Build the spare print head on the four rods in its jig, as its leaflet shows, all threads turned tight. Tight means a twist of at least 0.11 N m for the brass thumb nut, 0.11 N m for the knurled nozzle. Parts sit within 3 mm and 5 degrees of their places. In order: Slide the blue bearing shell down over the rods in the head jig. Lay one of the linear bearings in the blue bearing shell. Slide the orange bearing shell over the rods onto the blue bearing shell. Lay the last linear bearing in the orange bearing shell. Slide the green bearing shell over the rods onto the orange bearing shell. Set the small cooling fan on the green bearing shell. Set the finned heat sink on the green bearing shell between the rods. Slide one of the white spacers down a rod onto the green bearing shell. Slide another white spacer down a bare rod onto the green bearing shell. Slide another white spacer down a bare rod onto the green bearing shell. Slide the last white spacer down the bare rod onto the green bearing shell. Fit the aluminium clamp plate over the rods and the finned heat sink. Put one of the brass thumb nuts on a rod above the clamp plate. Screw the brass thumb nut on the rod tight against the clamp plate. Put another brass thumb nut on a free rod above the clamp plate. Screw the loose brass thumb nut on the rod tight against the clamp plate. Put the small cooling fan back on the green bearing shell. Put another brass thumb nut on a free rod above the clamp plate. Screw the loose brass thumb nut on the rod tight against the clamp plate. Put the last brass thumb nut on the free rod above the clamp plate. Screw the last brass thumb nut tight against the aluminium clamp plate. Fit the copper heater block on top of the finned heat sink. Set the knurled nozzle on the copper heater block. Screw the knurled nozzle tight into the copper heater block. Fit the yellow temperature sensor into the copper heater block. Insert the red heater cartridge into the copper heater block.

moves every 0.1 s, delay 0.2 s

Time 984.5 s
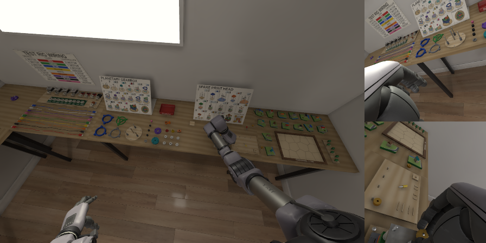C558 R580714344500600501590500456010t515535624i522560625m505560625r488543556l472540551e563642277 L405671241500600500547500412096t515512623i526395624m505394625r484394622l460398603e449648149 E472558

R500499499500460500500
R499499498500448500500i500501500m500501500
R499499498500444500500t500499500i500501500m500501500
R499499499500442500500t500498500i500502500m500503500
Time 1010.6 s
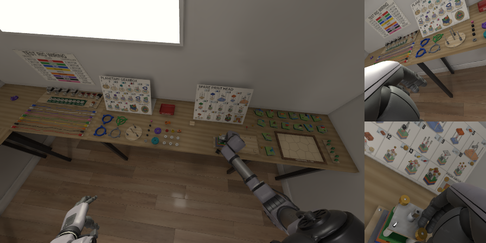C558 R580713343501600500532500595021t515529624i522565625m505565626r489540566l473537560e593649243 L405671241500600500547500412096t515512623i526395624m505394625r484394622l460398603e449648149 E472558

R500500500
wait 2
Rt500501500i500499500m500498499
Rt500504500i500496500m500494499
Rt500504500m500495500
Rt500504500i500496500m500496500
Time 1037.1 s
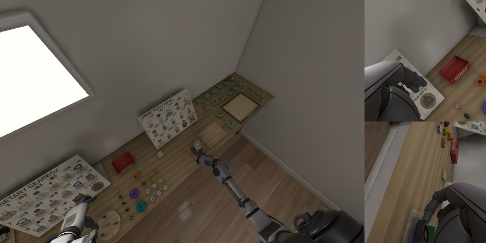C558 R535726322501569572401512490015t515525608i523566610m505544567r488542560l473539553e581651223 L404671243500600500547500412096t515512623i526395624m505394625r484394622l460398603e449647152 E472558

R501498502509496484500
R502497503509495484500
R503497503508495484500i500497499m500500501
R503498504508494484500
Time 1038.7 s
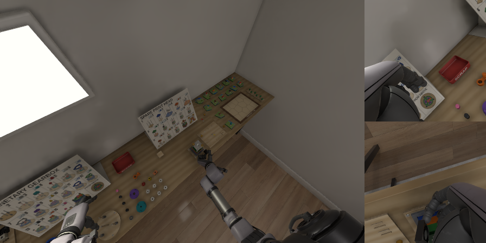C558 R540720328509521597457589485015t515525608i523566610m505544568r488542560l473539554e565652218 L404671243500600500547500412096t515512623i526395624m505394625r484394622l460398603e449647152 E472558

R502500501504491484500
R502500500504491484500
R502500500503491484500
R502501500503491484500
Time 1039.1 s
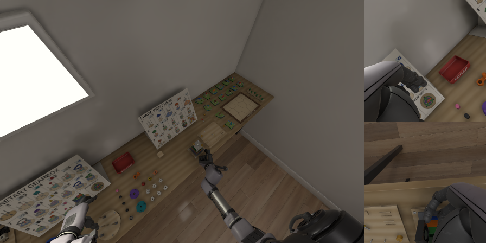C558 R541719329499514599484598486015t515525608i523566610m505544568r488542560l473539554e566652218 L404671243500600500547500412096t515512623i526395624m505394625r484394622l460398603e449647152 E472558

R501500500503492485500
R500500499503492485500
R500500499503491484500
R500500499503491484500
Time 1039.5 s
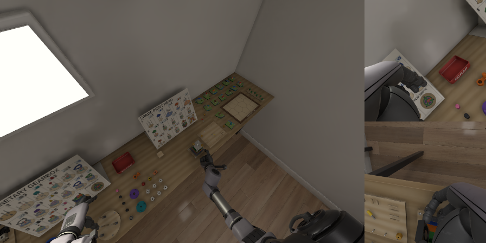C558 R541719329488510599509599491015t515525608i523566610m505544568r488542560l473539554e566653219 L404671243500600500547500412096t515512623i526395624m505394625r484394622l460398603e449647152 E472558

R500500499503492484500
R499500499503492484500
R498501499503492484500
R497500500503491484500
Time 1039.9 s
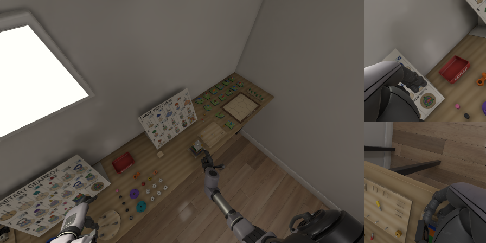C558 R540719328479510597530595497015t515525608i523566610m505544568r488542560l473539554e567653219 L404671243500600500547500412096t515512623i526395624m505394625r484394622l460398603e449647152 E472558

R496500501503492484500
R496500501503492484500t500502500
R495500501504492484500
R496500501504491484500
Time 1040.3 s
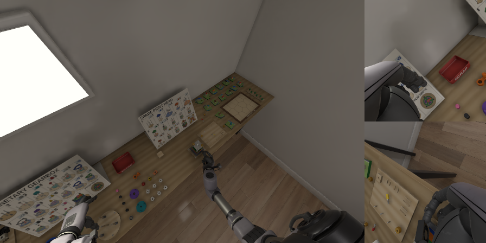C558 R539720328469512594554584507015t515525608i523566610m505544568r488542560l473539554e567653220 L404671243500600500547500412096t515512623i526395624m505394625r484394622l460398603e449647152 E472558

R495501502504491484500
R496501502505491485500t501503499
R496500502505491485500
R497500502505492486500
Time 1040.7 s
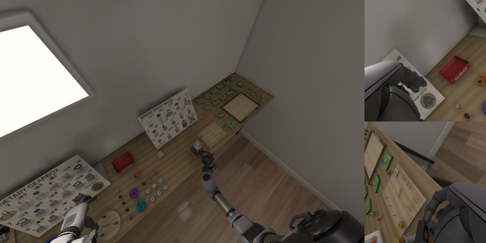C558 R537720328461515591571568519015t515525609i523565610m505544568r488542560l473539554e567653223 L404671243500600500547500412096t515512623i526395624m505394625r484394622l460398603e449647152 E472558

R497500502503495491500
hold
hold
hold
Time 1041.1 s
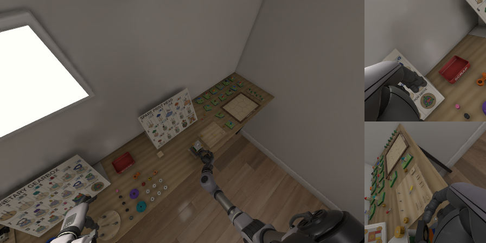C558 R535720329454517587580551532015t515525609i523565610m505544568r488542560l473539554e568653225 L404671243500600500547500412096t515512623i526395624m505394625r484394622l460398603e449647152 E472558

R499500500502496494500
R498500501505492487500
R498501502506490485500
R498500503506491486500
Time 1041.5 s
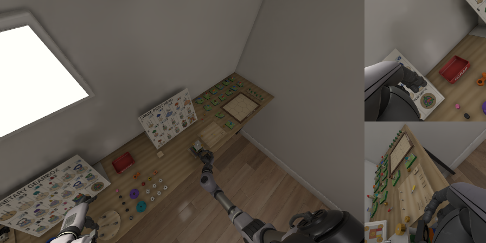C558 R534720329452519585581545536015t515525609i523565610m505544568r488542560l473539554e568654226 L404671243500600500547500412096t515512623i526395624m505394625r484394622l460398603e449647152 E472558

R499500502506491487500
R500500502505492490500
R501501501504493492500
R500500501503495494500
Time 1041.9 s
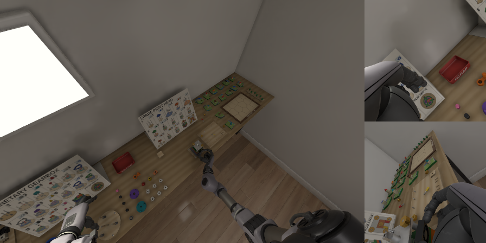C558 R533721330445522580583525550015t515525609i523565610m505544568r488542560l473539554e571654229 L404671243500600500547500412096t515512623i526395624m505394625r484394622l460398603e449647152 E472558

R500500500
hold
hold
R499501501
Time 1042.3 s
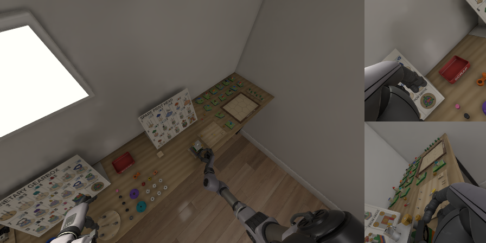C558 R533721330442523578581517556015t515525609i523565610m505544568r488542560l473539554e572654231 L404671243500600500547500412096t515512623i526395624m505394625r484394622l460398603e449647152 E472558

R498502503
R497502504500499501500
R497501505
R497500505
R496500505
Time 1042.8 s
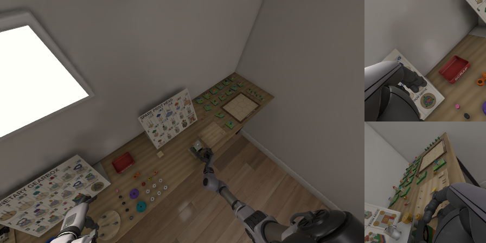C558 R533721331441523578581518556015t515525609i523565610m505544568r488542560l473539554e572654233 L404671243500600500547500412096t515512623i526395624m505394625r484394622l460398603e449647152 E472558

R496501504
R498501503
R499501502
hold
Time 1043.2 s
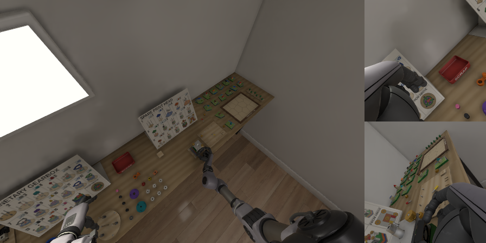C558 R531722333441522577581518556015t515525609i523565610m505544568r488542560l473539554e571654235 L404671243500600500547500412096t515512623i526395624m505394625r484394622l460398603e449647152 E472558

R500502500
hold
R500502500
hold
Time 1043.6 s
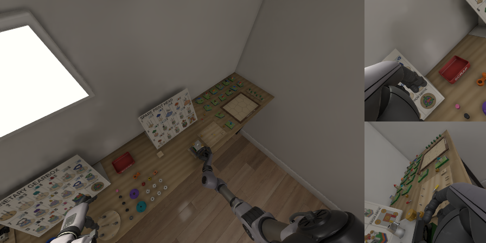C558 R531722334441523577581518556015t515525609i523565610m505544568r488542560l473539554e570654236 L404671243500600500547500412096t515512623i526395624m505394625r484394622l460398603e449647152 E472558

hold
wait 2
R500500500499500499500
R500500501498500498500
R500500501496500497500
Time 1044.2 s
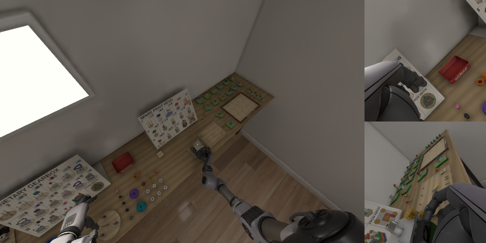C558 R531723334441523577581518556015t515525609i523565610m505544568r488542560l473539554e570654236 L404671243500600500547500412096t515512623i526395624m505394625r484394622l460398603e449647152 E472558

R500500501495500496500
R499500500495500495500
R499499501494500495500
R499499501494500495500
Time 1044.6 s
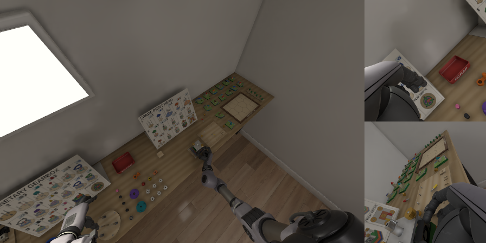C558 R531723334442529576581517556015t515525609i523565610m505544568r488542560l473539554e570654234 L404671243500600500547500412096t515512623i526395624m505394625r484394622l460398603e449647152 E472558

R499499501495500496500
hold
hold
Ri500496498
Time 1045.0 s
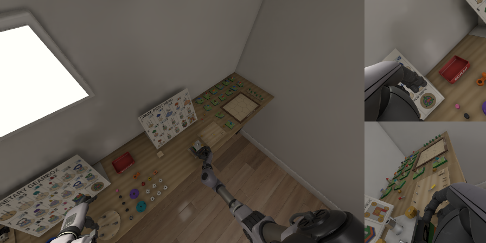C558 R531723334444539573582516555015t515525608i523565610m505544568r488542560l473539554e570654232 L404671243500600500547500412096t515512623i526395624m505394625r484394622l460398603e449647152 E472558

hold
R500500500500501501500i500497499
R500499500500501502500
R500499499500501502500
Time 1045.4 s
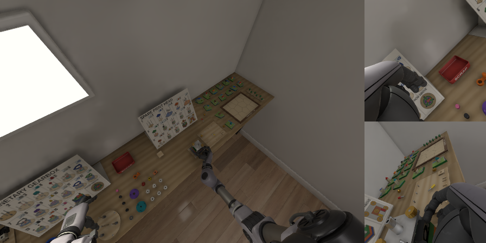C558 R531723334444540573582516554015t515525608i523565609m505544568r488542560l473539554e570654232 L404671243500600500547500412096t515512623i526395624m505394625r484394622l460398603e449647152 E472558

hold
R500501500499500500500
R500501500497500499500
R500500500496500497500
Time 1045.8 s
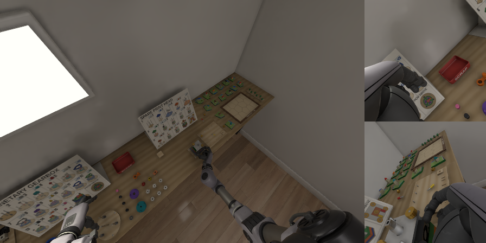C558 R531723334444539573583518553015t515525609i523565610m505544568r488542560l473539554e570654231 L404671243500600500547500412096t515512623i526395624m505394625r484394622l460398603e449647152 E472558

R499499501495500496500
R499500501496500497500
hold
R500500500i500496498
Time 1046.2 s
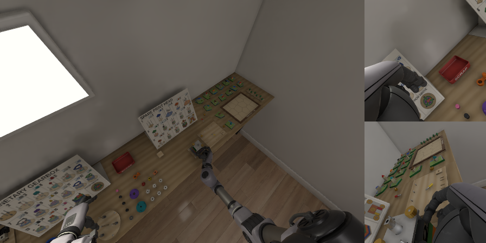C558 R531723334445545571583518553015t515525608i523565610m505544568r488542560l473539554e569654230 L404671243500600500547500412096t515512623i526395624m505394625r484394622l460398603e449647152 E472558

hold
Ri500497499
R499500501499500499500i500497499
R499500501497500498500
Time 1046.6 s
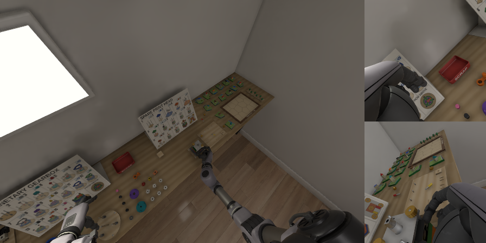C558 R531723334446546570583518552015t515525608i523565609m505544568r488542560l473539554e568654230 L404671243500600500547500412096t515512623i526395624m505394625r484394622l460398603e449647152 E472558

R499499501496500497500
R499499501496500496500i500496498m500500499
R499499501497500497500t501504499i500495498r500500499l500500499
Rt501503499i500496498
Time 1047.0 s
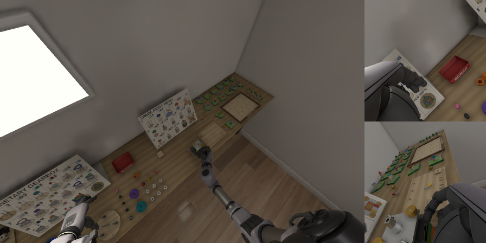C558 R531723334447550568584518552015t515525608i523565610m505544568r488542560l473539554e567654229 L404671243500600500547500412096t515512623i526395624m505394625r484394622l460398603e449647152 E472558

Rt501504499i500495498m500500499l500500499
Rt501502500i500497499
hold
R500500501501500501500m500500501r500500501l500500501
R500499500503500503500t501503499i500496498
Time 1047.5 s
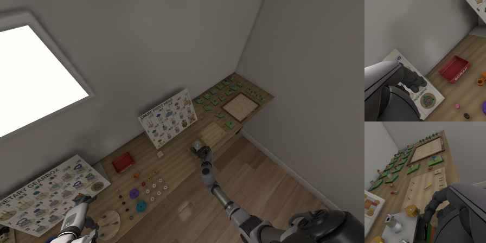C558 R531723334448553567584517552014t515525608i523565609m505544566r488542559l473539553e566654228 L404671243500600500547500412096t515512623i526395624m505394625r484394622l460398603e449647152 E472558

R501499499505500505500t501502500i500497499
R501499498506500505500
R501499498505500504500
R501499499503500503500
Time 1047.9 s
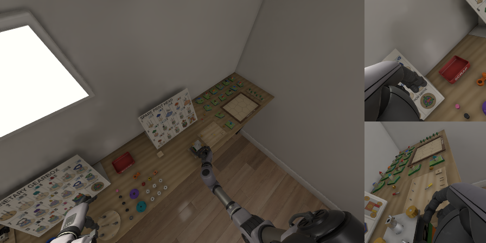C558 R531722334446549569583518552014t515525608i523565609m505544567r488542560l473539554e568654229 L404671243500600500547500412096t515512623i526395624m505394625r484394622l460398603e449647152 E472558

R502499498
R504499496
R505499493
R507501492499500499500t500503498i500497499
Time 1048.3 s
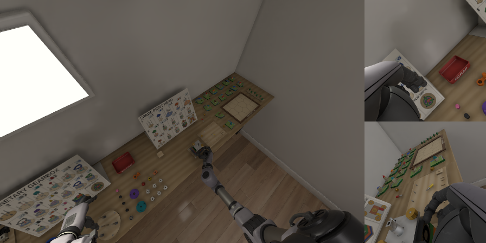C558 R531722333444542571582519553015t515525609i523565609m505544567r488542560l473539554e570654229 L404671243500600500547500412096t515512623i526395624m505394625r484394622l460398603e449647152 E472558

R506506492
R504513494
R502513497
R501506500t501503499
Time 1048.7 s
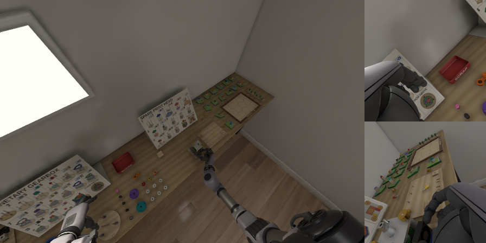C558 R534723330444543571583519553014t515525609i522565609m505544567r488542560l473539554e572653226 L404671243500600500547500412096t515512623i526395624m505394625r484394622l460398603e449647152 E472558

Ri500496499
Rr500500499
Rt500504499m500500499l500500499
R500498500 L500498500
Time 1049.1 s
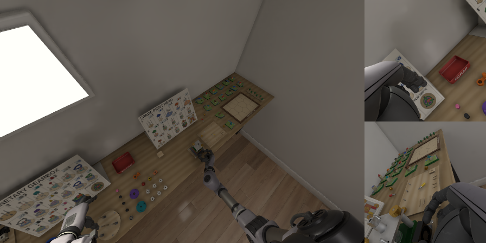C558 R534726329444543571583519553014t516525609i522565610m505544567r488542560l473539554e572653228 L404671243500600500547500412096t515512623i526395624m505394625r484394622l460398603e449647152 E472558

R500492500i500496498e500491500 L500491500e500491500
R500485499m500500499r500500499e500483501 L500484500e501483500
R500482500e500480501 L500482500e501480500
R500486500t501505498l500500499e500486501 L500487500e501486500
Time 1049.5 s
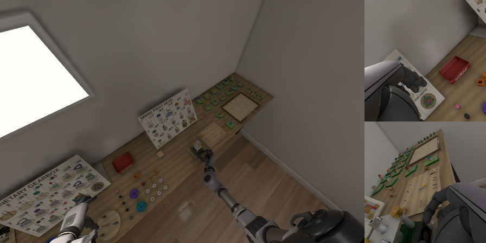C558 R534725329444543571583519553014t515525609i522564610m505544566r488542559l473539553e572652228 L404669243500600500547500412096t515512623i526395624m505394625r484394622l460398603e448646152 E472558

Ri500496498m500500499
hold
Ri500495498r500501499
Rm500500499l500501499
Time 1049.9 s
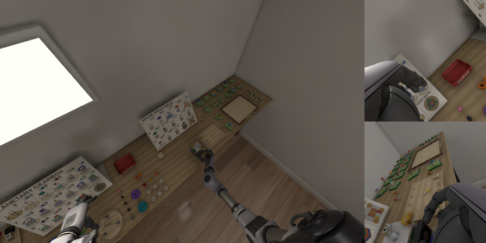C559 R536724323446543572584519551014t515525609i522564609m505544565r488542558l472539553e571652222 L404669240500600500546500411096t515512623i526395624m505394625r484394622l460398603e446645148 E472558

hold
R500500500501499500500r500500499
R500500501502498501500t501506498
R501501501504497503500m500501499
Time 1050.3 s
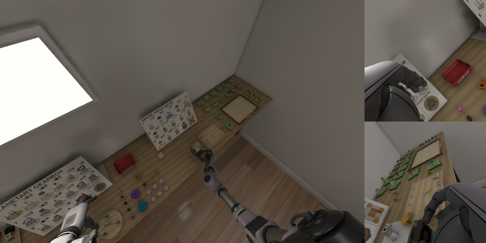C559 R536724323446543572584519552014t515525609i522564609m505544564r488543557l472540552e571652222 L404669240500600500546500411096t515512623i526395624m505394625r484394622l460398603e446645148 E472558

R500501501505495504500
R501502501506494504500l500500499
R501502501506494504500
R501502501506495505500i499494498
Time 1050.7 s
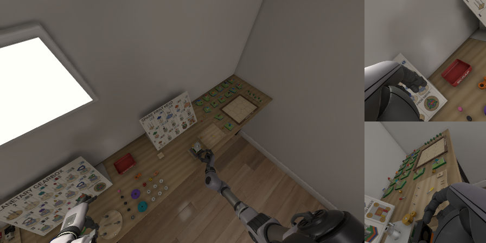C559 R535724324440536571580519557014t515525609i522564609m505545563r488543556l472540551e574651224 L404669240500600500545500411096t515512623i526395624m505394625r484394622l460398603e446645148 E472558

R500502501506495504500r500501499
R500502501505496504500
R500501501503497503500t501507498i499494497
R500501500502497502500
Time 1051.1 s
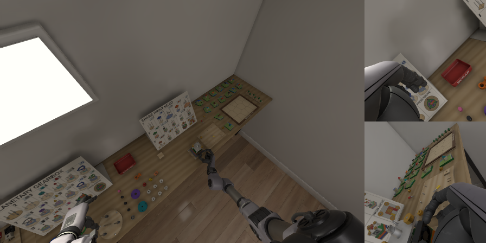C559 R535725324433526570574518565014t515525609i522564610m505545563r488543556l472540551e576651229 L404669240500600500545500411096t515512623i526395624m505394625r484394622l460398603e446645148 E472558

R500500500
hold
hold
hold
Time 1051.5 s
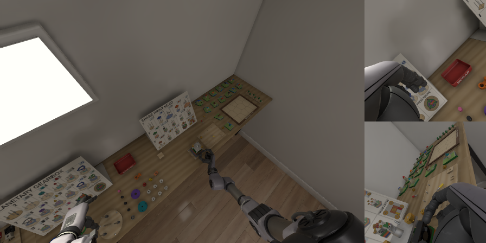C559 R535725324430522568572518567014t515525609i522564610m505545563r488543556l472540551e576651231 L404669240500600500545500411096t515512623i526395624m505394625r484394622l460398603e446645148 E472558

R500499500 L500501500
Re502503495 L500504500e500504500
Re504508492 L500508500e500508500
Re507512489 L500512500e500513500
Re508514487 L500514500e500515500
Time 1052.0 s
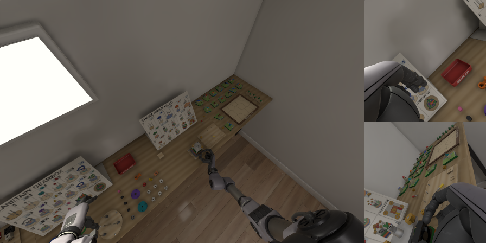C559 R535724324431523568572518567014t515525609i522564610m505545563r488543556l472540551e577651231 L404670240500600500545500411096t515512623i526395624m505394625r484394622l460398603e446645148 E472558

Re509516486 L500517500e500518500
Re509517486 L500519500e500520500
Re508518486 L500520500e500520500
Re507518487 L500519500e500520500
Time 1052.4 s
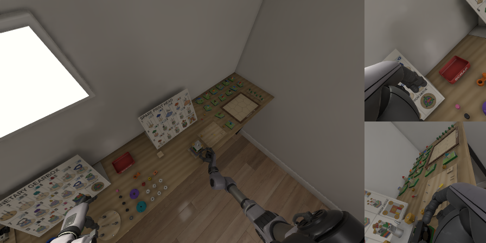C558 R534720330429523567570518569014t515525609i522564610m505545563r488543556l472540551e581652232 L404672243500600500547500412096t515512623i526395624m505394625r484394622l460398603e449647152 E472558

Re506516489 L500518500e500519500
Re505514491 L500516500e500516500
R500500500501501500500e503512493 L500514500e500514500
Re502509495 L500510500e500510500
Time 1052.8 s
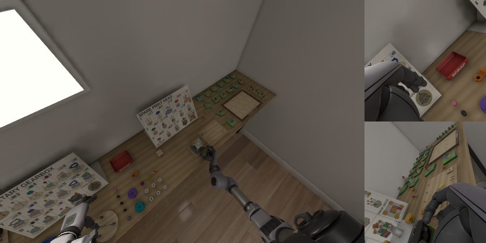C558 R532713329429523567570518569014t515525609i522564610m505545563r488543556l472540551e583653226 L402674242500600500547500412096t515512623i526395624m505394625r484394622l460398603e447649151 E472558

R500501500 L500506500e500506500
hold
hold
R500500500
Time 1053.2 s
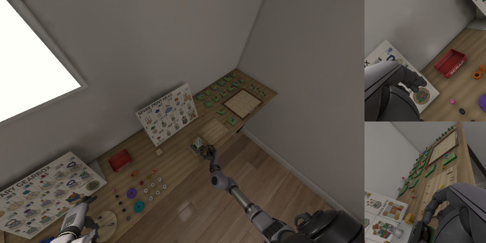C558 R536711326430522568572518568014t515525609i522564610m505545563r488543556l472540551e586654220 L405675241500600500547500412096t515512623i526395624m505394625r484394622l460398603e449651149 E472558

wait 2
R500501500502500502500
R499502501505500504500
R499503501507500506500
R499503501507499506500
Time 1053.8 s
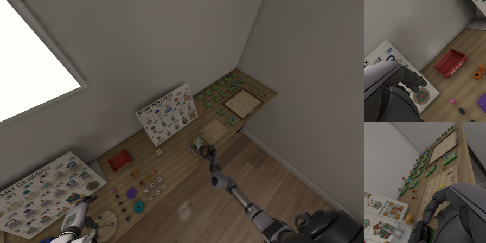C558 R536711326430521568571517568014t515525609i522564610m505545563r488543556l472540551e586654221 L405675241500600500547500412096t515512623i526395624m505394625r484394622l460398603e449651149 E472558

R499503501507499506500
R499503501506500505500
R499502500505500504500
R499502500503500503500
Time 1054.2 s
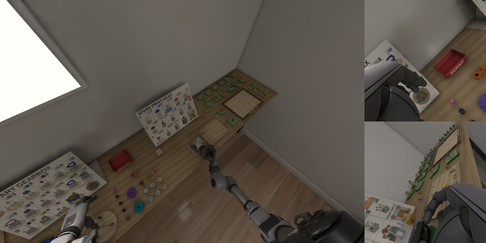C558 R535711327428507569570516570014t515525609i522564610m505545563r488543556l472540551e585655225 L405675241500600500547500412096t515512623i526395624m505394625r484394622l460398603e449651149 E472558

R500501500
hold
hold
hold
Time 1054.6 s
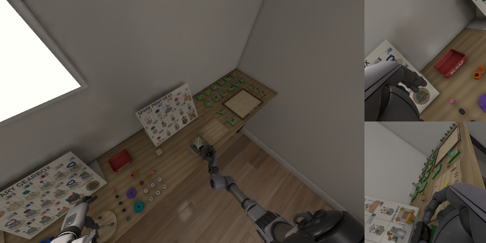C558 R535712327428501570569516571014t515525609i522564610m505545563r488543556l472540551e583656227 L405675241500600500547500412096t515512623i526395624m505394625r484394622l460398603e449651149 E472558

R499501503500499501500
R499502505
R498502505501500501500
R497501504
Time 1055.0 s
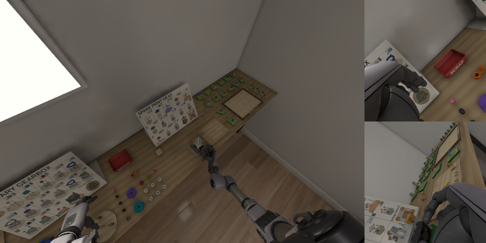C558 R535712327428500569568516571014t515525609i522564610m505545563r488543556l472540551e583656228 L405675241500600500547500412096t515512623i526395624m505394625r484394622l460398603e449651149 E472558

R496501503
R497501503
R499501502
R500502501
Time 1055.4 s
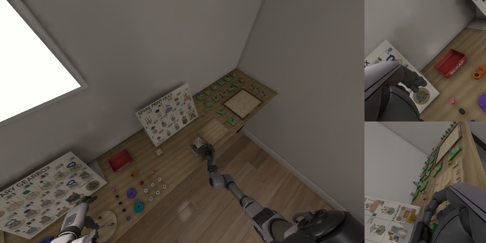C558 R534712329428499569568516571014t515525609i522564610m505545563r488543556l472540551e581656230 L405675241500600500547500412096t515512623i526395624m505394625r484394622l460398603e449651149 E472558

R500502500499500499500
R500502500
hold
hold
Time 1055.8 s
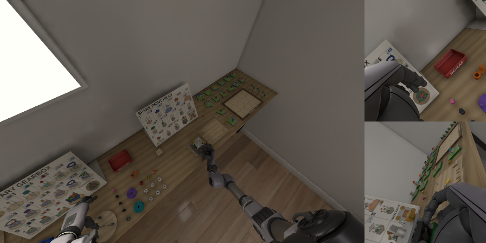C558 R533713329428500569568516571014t515525609i522564610m505545563r488543556l472540551e581656231 L405675241500600500547500412096t515512623i526395624m505394625r484394622l460398603e449651149 E472558

hold
R500500500499500500500
R500500500498500499500
R500500500497500497500
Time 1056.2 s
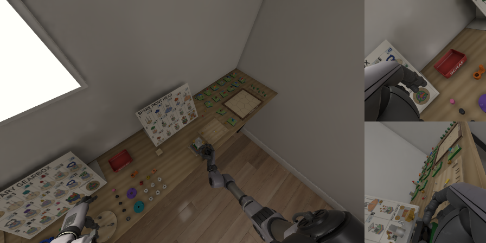C558 R533713329428500569568517571014t515525609i522564610m505545563r488543556l472540551e581656231 L405675241500600500547500412096t515512623i526395624m505394625r484394622l460398603e449651149 E472558

R500500501495500496500
R500499501494500495500
R500498501494500495500
R499499500494500495500
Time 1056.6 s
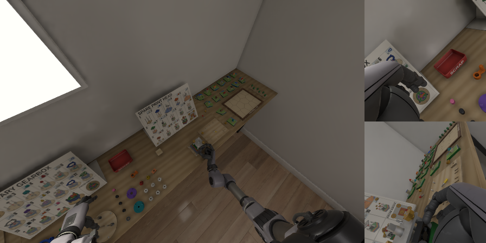C558 R533714330428508569569518570014t515525609i522564610m505545563r488543556l472540551e582656229 L405675241500600500547500412096t515512623i526395624m505394625r484394622l460398603e449651149 E472558

R499499501494500495500
R499499501494500496500
R500499500495500496500
R500499500497500497500
